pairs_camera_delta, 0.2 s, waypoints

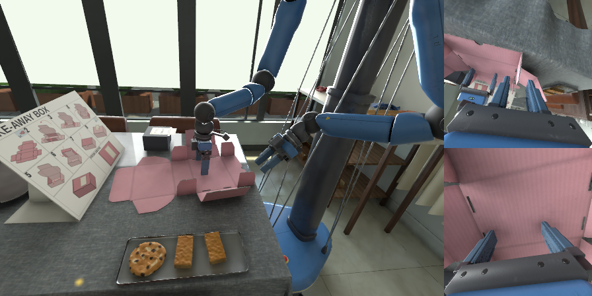R -82 67 831, -9 87 49, 28 50 -82, 94. L 142 61 732, -73 66 18, 29 53 -80, 35. Base. Camera 489, 7 -87 -48

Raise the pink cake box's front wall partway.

R: position x=-1 y=+5 z=+3 | L: position x=-12 y=+12 z=+4 rotation rx=-0.2 ry=-0.3 rz=+0.0 grip=-6 | base forward=+0 left=+0 turn_left=+0.0
